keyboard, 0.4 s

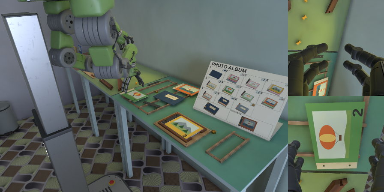R -103 540 1194, 0 100 0, -77 0 -64, 126, tips 18 -74 147, 18 74 147, -18 74 147, -18 -74 146. L -128 311 1419, 35 73 58, 45 -68 58, 29, tips 18 23 146, 18 -23 146, -18 -22 146, -18 23 147. Base. Camera 611, -2 46 89, 100 5 0

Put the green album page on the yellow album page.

R> f3
